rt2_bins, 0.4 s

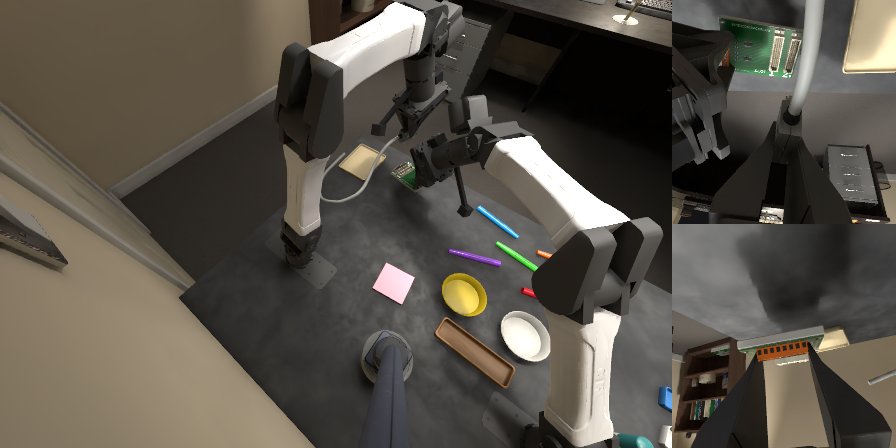R 405 162 91, 21 58 -79, -96 28 -5, 40. L 418 245 193, 36 -13 -92, 26 96 -4, 14. Camera -107 44 631, 41 33 -85, 63 -77 0

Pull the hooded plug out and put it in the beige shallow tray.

0 130 132 123 132 126 128 137 130 131 125 127 128 135 224
